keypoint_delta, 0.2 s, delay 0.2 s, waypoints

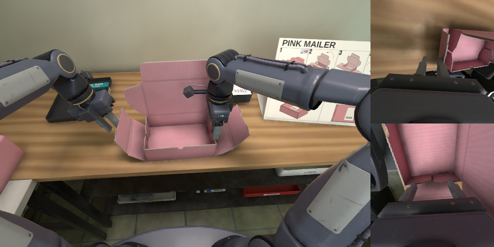R 95 463 397, 0 100 0, -8 0 100, 80. L -231 438 372, 32 95 2, 94 -32 6, 26. Base. Camera 540, 0 75 66, 100 0 0

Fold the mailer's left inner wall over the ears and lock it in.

R499511499502500496502499505 L543557501603401513586479511 B500500500
